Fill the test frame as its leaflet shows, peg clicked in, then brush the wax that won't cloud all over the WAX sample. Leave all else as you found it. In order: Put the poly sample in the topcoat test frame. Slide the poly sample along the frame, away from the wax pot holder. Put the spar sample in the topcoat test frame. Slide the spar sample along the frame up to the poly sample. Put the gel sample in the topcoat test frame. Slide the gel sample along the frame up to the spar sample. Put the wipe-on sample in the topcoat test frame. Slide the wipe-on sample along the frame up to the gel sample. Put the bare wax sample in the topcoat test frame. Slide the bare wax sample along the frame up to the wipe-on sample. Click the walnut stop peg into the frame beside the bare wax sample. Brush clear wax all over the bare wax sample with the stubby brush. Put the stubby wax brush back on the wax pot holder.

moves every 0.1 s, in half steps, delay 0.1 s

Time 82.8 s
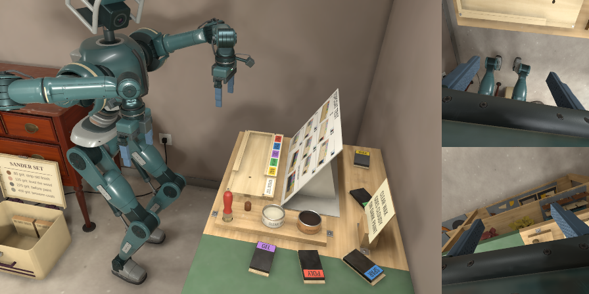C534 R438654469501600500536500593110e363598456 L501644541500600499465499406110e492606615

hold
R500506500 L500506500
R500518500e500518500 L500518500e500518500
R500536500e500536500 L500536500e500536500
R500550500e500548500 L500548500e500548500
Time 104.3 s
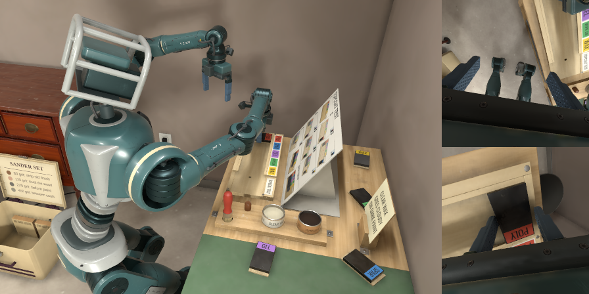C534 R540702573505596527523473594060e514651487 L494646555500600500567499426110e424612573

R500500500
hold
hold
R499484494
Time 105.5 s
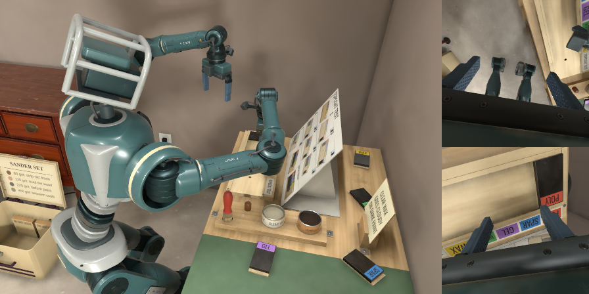C534 R540690542502596526524474594078e535650454 L494646555501600499567499426110e424612573

R505490378
R505488378
R505490378498498503500
R506490376
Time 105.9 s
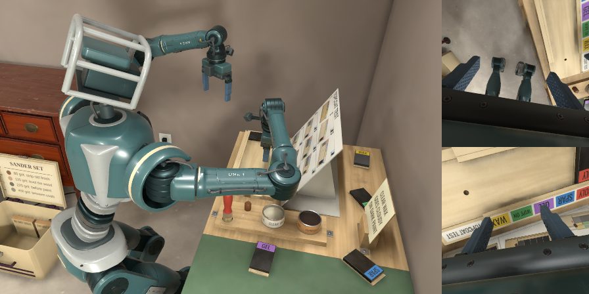C534 R541687517501597526523474594078e539650429 L494646555500600499567499426110e424612573

R506490376499500504500
R506490376
R508492378500502503500
R511494380499502504500
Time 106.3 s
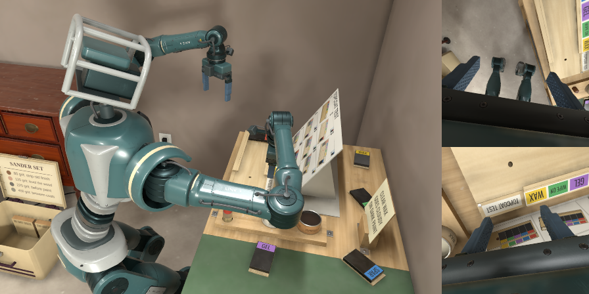C534 R542685491500596527524474593078e534650403 L494646555500600499567499426110e424612573

R515496378500502507500
R519498379500502507500
R525500381498504509500
R534502385497506510500
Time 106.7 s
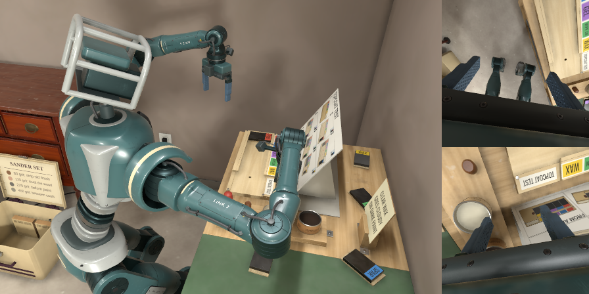C534 R546685465496596527528476593078e522647382 L494646555501600499567499426110e424612573

R542506389497510510500
R549510392497516510500
R556512397496522509500
R563516397496530509500
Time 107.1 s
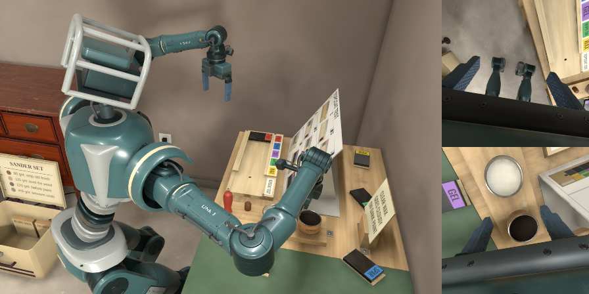C534 R557686442492596526539480590078e513645372 L494646555501600499567499426110e424612573

R566516400496538509500
R569518402494544508500
R575518408492546507500
R580518415492544507500
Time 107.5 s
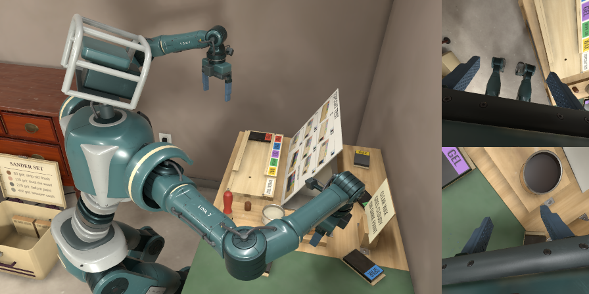C534 R572690421493597525566486574078e511644370 L494646555501600499567499426110e424612573

R584518426492540507500
R586518440490530507500
R584516456488520506500
R576514472489510504500e563512576 Le500500500
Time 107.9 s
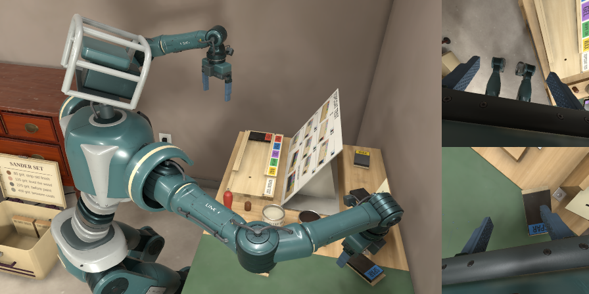C534 R589694407492598520581494558078e520648380 L494646555501600499567499426110e424612573

R564512486489504504500
R545504494492500501500
R528504499493498500500
R514502501496498499500
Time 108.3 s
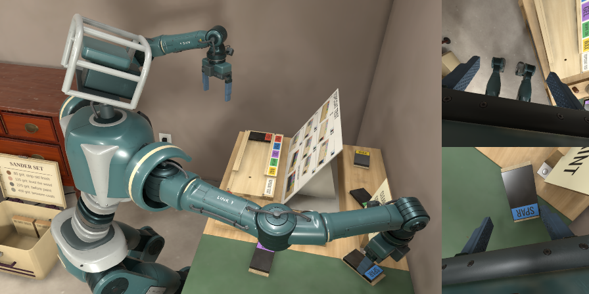C534 R599696404490598515582499557078e530648394 L494646555501600499567499426110e424612573

hold
hold
hold
R506514505500500500497
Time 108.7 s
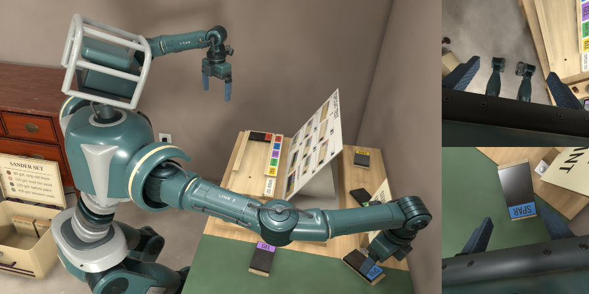C534 R600696404490598514582500557078e530648395 L494646555500600499567499426110e424612573

R511532508
R513548510500498500500
R510550507
R505540506
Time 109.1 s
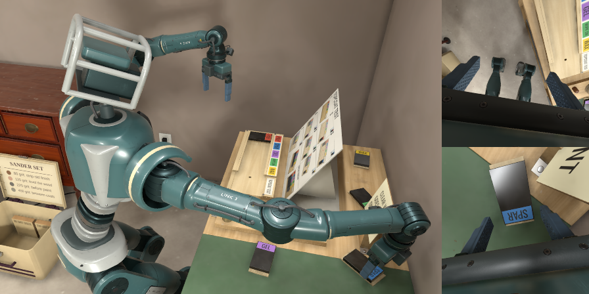C534 R602704406490598514582500558075e532651399 L494646555500600499567499426110e424612573

R500526503500500500460
R499514502500500500460
R500506500500500500460
R500502500500500500460
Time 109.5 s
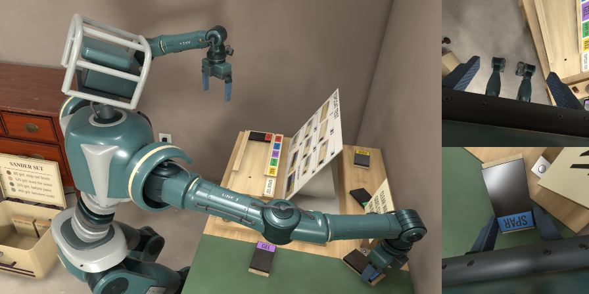C534 R602708407490598514582500558055e532652400 L494646555501600499567499426110e424612573

R500500500500500500490
R500500500500500500490
R500500500500500500490
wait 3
R493488500503500500500
R483474502507502500500
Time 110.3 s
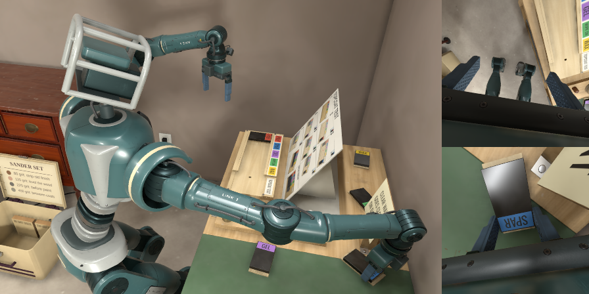C534 R602708407490598514582500558055e532652398 L494646555500600499567499426110e424612573

R469464504513502502500
R458460513518498503500
R442460524519494502500
R431462535516488502500
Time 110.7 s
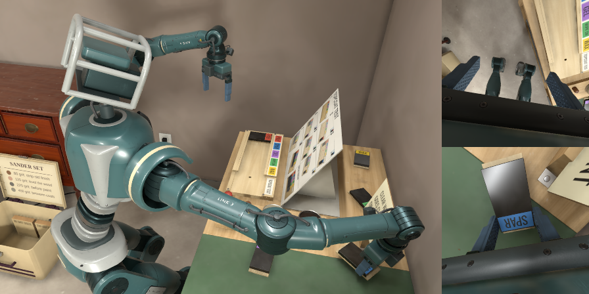C534 R595700408489597524581495558055e525650385 L494646555500600499567499426110e424612573

R424464548509482502500
R422470559500476500500
R423476572494472498500
R422480579491470498500
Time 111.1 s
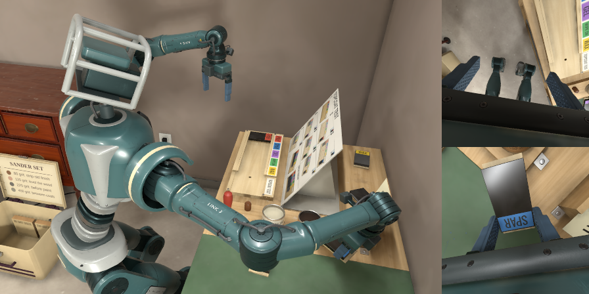C534 R578693419486596525572493569055e517646376 L494646555500600499567499426110e424612573

R424484583491472498500
R426486587494476498500
R427488590496480499500
R428490591497480500500
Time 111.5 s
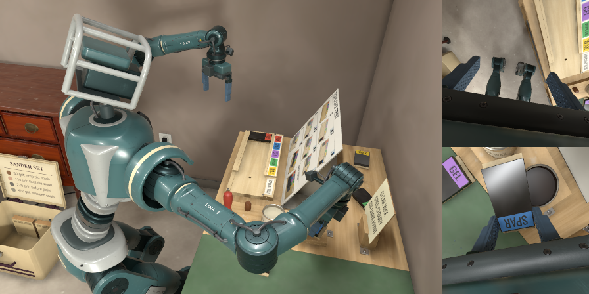C534 R562690437484597517558496581055e518647377 L494646555500600499567499426110e424612573

R430494592497478500500
R434498593498476499500
R440504595496476499500e543512555
R446508597496476499500
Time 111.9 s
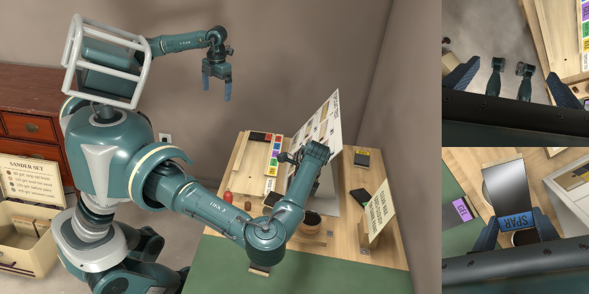C534 R547689457482598511544498590055e525649386 L494646555500600499567499426110e424612573

R450510603496478499500
R454516603496482499500
R461520604497486498500
R465522602500488497500
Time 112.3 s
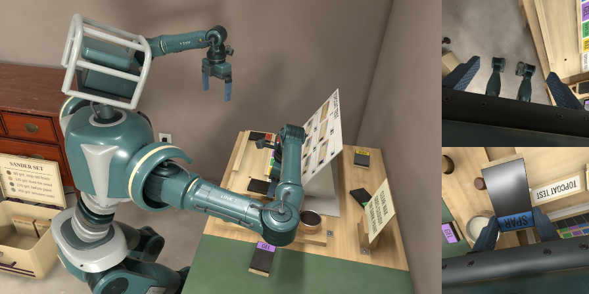C534 R537692478481598504530501595055e535654406 L494646555500600500567499426110e424612573

R470522593501490498500
R475522576501494498500
R483516555501496498500
R489510534
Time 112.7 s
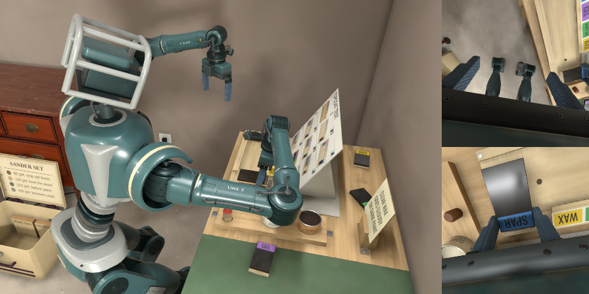C534 R531697497483598503524501597055e538657422 L494646555500600500567499426110e424612573

R495504516
R498502506503500500500
hold
hold
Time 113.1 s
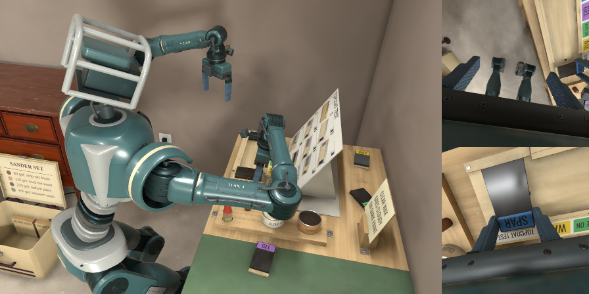C534 R530698500483598504523500597055e538657424 L494646555500600499567499426110e424612573

R499508502500500503500
R499518504501500508500
R501522506503500510500e500502497
R502520504501500508500e500502497
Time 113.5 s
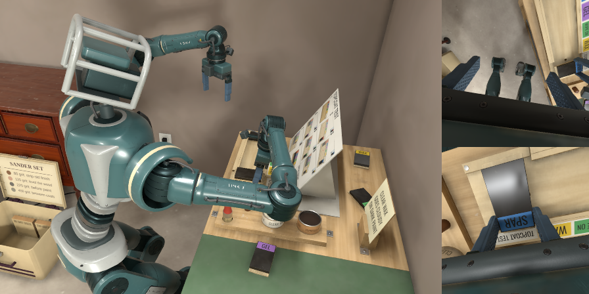C534 R530700501479598505523500597055e538658424 L494646555500600499567499426110e424612573

R503516502
R500512503500500503500
R502506501
R506502499
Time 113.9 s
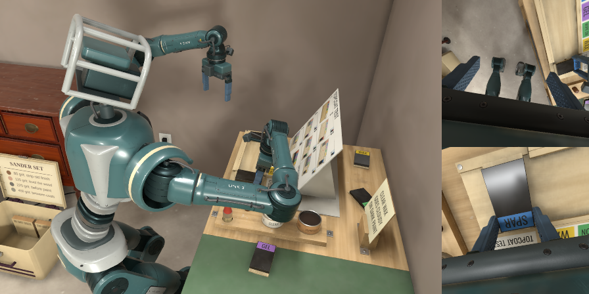C534 R530703501476597505523500597055e538659424 L494646555500600499567499426110e424612573

R506502499501500496500
R503502500499500492500
R501504498497500490500
R500504500497500490510
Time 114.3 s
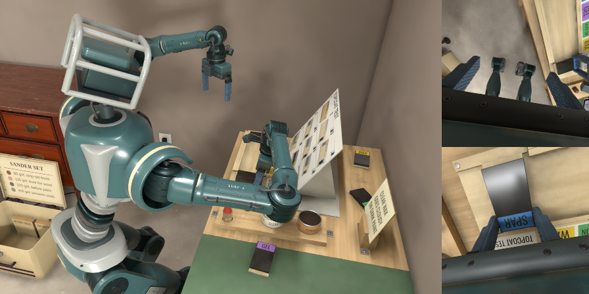C534 R530704501480598505523500597055e538659424 L494646555501600499567499426110e424612573

R500502500498500493505
hold
R498500499
hold
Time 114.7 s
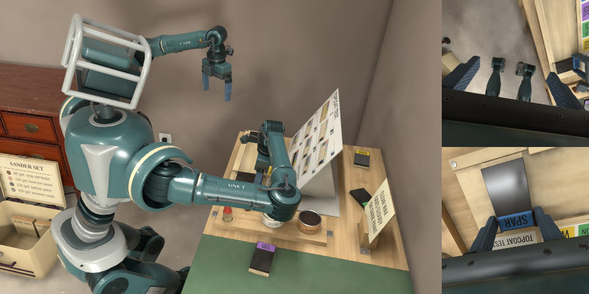C534 R530704501483599504524500597060e538659424 L494646555500600499567499426110e424612573

hold
hold
R487496510515500496500
R476492525530500493500
R475488543537500491500
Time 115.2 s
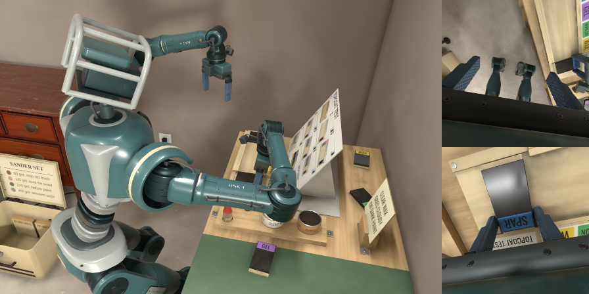C534 R529704502485598511523493597060e537659421 L494646555500600499567499426110e424612573

R480488563536500492500
R497494583522500497500
R515498596508500499500
R524500604
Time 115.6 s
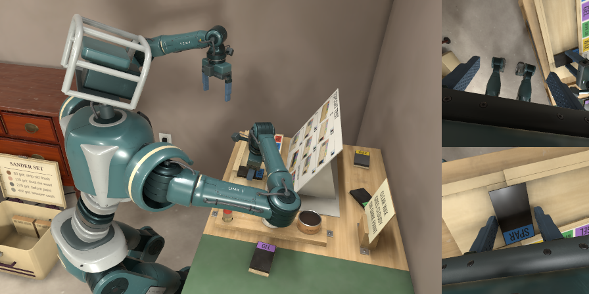C534 R526702517489595530523473593060e537661429 L494646555500600500567499426110e424612573

R525500602
R525500599
R524498601
R525500602
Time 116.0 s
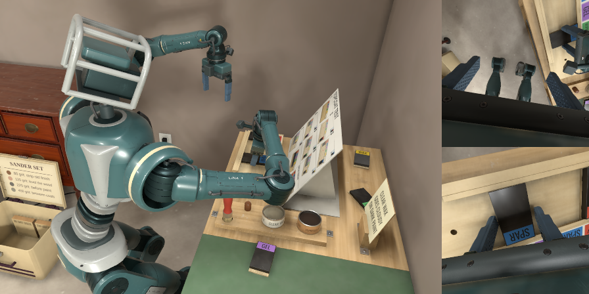C534 R532702538489595530523473593060e535661450 L494646555500600500567499426110e424612573

R525500597
R519500575
R513498552
R508500529
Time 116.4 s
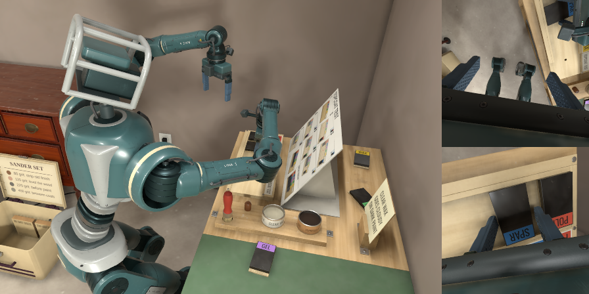C534 R536702556489595530523473593060e528658467 L494646555500600499567499426110e424612573

R506500515
R504500505
hold
hold
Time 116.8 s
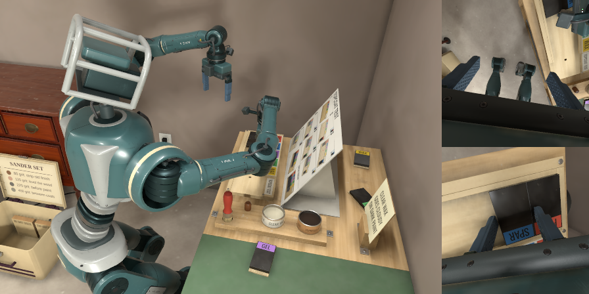C534 R537702559489595530523472593060e527658470 L494646555500600499567499426110e424612573

R498482493
R496466482500502500500
R497458460498510499500
R497460438496518499524
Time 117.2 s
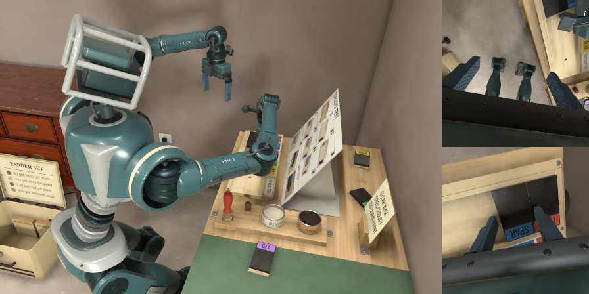C534 R536697557490595531524472593060e530656465 L494646555501600499567499426110e424612573

R497466412494528498500
R495474394493536500500
R495484384493542500500
R496490376490544500500
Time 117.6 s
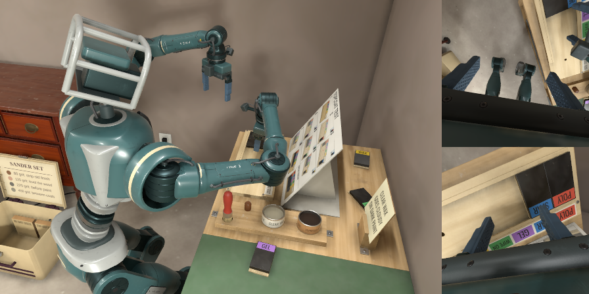C534 R535690538498596528544475587083e537654446 L494646555500600499567499426110e424612573

R496494374489544502500
R494494372490544503500
R493496374490544503500
R493498374490544503500
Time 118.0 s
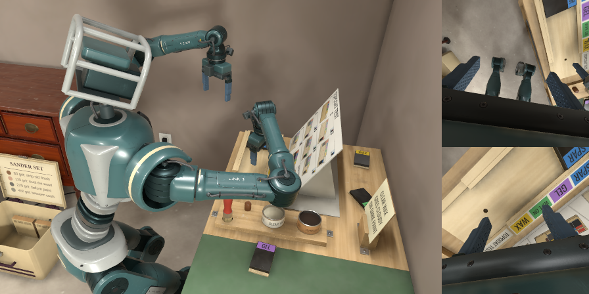C534 R534689511505597522569481570084e538653424 L494646555500600499567499426110e424612573

R492502371489546504500
R494502372491546506500
R492504371491544506500
R490506374492544507500
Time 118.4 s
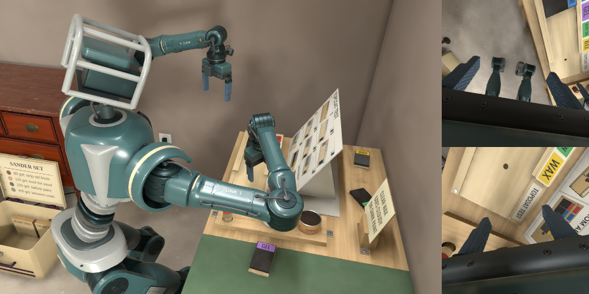C534 R533689484509599514589486544084e533651401 L494646555500600499567499426110e424612573

R491506373492546507500
R490506374492544507500
R490508374492544507500
R490508374494546508500
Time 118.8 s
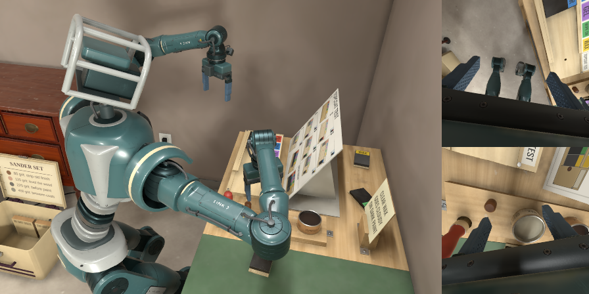C534 R531690458507600506599492514084e518647377 L494646555500600499567499426110e424612573

R490510374494546508500
R491514380497544508500e386470421
R491518393497538508500e398478443
R492518411497532508500
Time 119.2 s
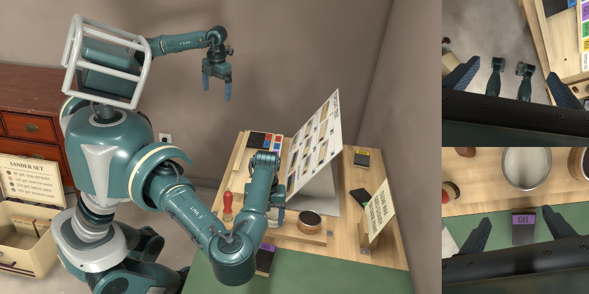C534 R529693432503600502598497481084e495640361 L494646555500600499567499426110e424612573

R493516437496524505500
R496512459499516502500
R499508482
R499502494499502502500
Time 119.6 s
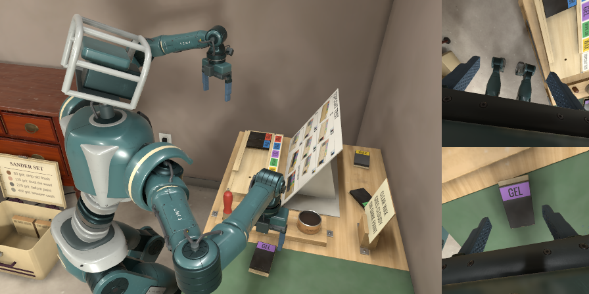C534 R528696419500600500594500466084e486638357 L494646555500600499567499426110e424612573

R500500500
hold
R502502501500500500492
R503516500
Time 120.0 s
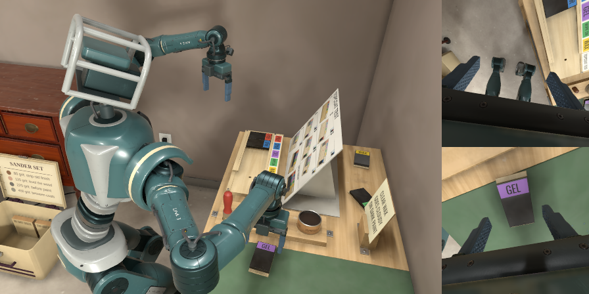C534 R528696419500600500594500466084e486638357 L494646555500600499567499426110e424612573

R503534500
R504546501
R504550501
R503540500501500498500
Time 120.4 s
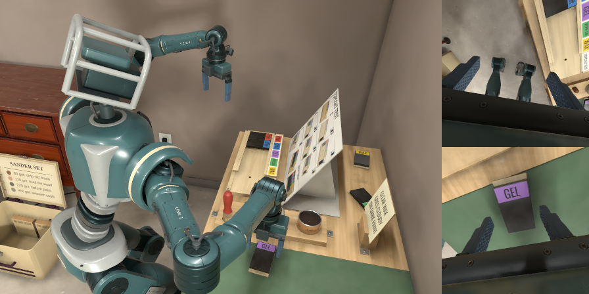C534 R528704419499600500594500466076e488637358 L494646555501600499567499426110e424612573

R503524500501500498460
R500512500500500500460
R502506501500500500460
R500502500500500500460
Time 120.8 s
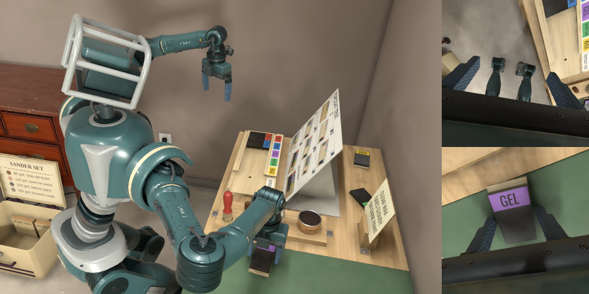C534 R529709419500600500594500466058e489637358 L494646555500600499567499426110e424612573

R500500500500500500460
R500500500500500500490
R500500500500500500490
R500500500500500500490
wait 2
R499482504500504500500e500506500
R499462514500508500500e504508501
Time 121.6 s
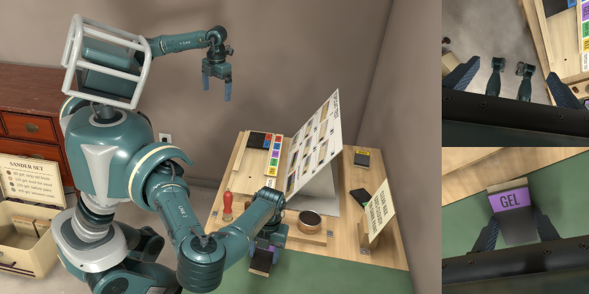C534 R529707420500600500594500465055e489637358 L494646555500600499567499426110e424612573

R499444532500520500500e518512503
R497438550500532500500e542518517
R496444575498544499500
R494458594498552499500
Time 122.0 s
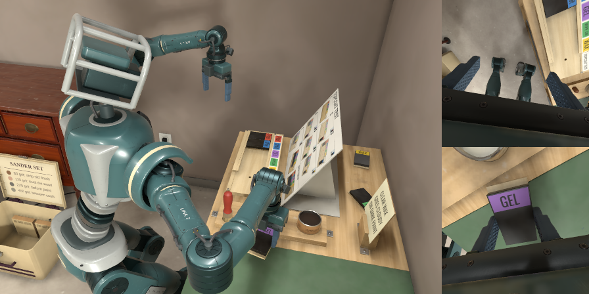C534 R528695430500600500584500445055e497641362 L494646555501600500567499426110e424612573

R493476608500556500500
R493490618500560500500
R494498621500560500500
R492500622501560498500
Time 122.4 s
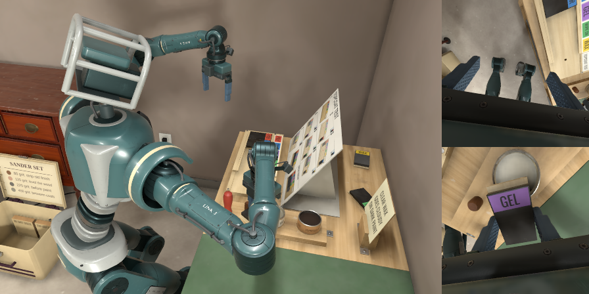C534 R527692454500600499554500416055e521647380 L494646555500600500567499426110e424612573

R491504624501560498500
R492506622501560498500e564522627
R491512621501560498500e549518627
R492516617501558498500e535514619
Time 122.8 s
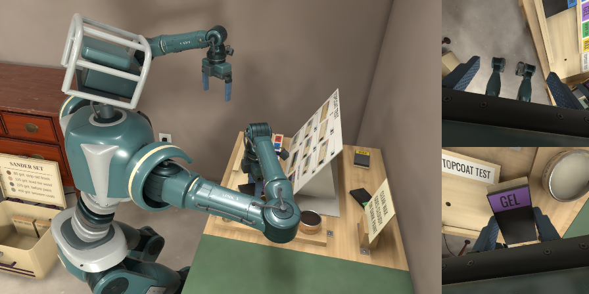C534 R525693480500600500513500401055e535653407 L494646555500600500567499426110e424612573

R493522605501552498500e522516607
R495520589501544498500
R496516562501532498500
R497510540501520498500
